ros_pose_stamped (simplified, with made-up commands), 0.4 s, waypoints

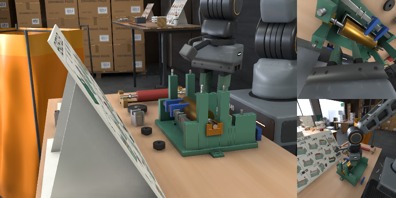R 359 219 114, 4 -5 -100, 66 -75 7, 28. Base. Camera 675 927 297, -22 -94 -25, -97 24 -3
pose: {position: {x: 0.3589, y: 0.2187, z: 0.1144}, orientation: {x: 0.934, y: 0.356, z: 0.011, w: 0.032}}
gripper: {position: 0.0275}
base: {forward: 0.0000, left: 0.0000, turn_left: 0.000}

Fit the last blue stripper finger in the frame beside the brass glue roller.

pose: {position: {x: 0.2972, y: 0.2432, z: 0.1067}, orientation: {x: 0.796, y: 0.603, z: 0.031, w: 0.045}}
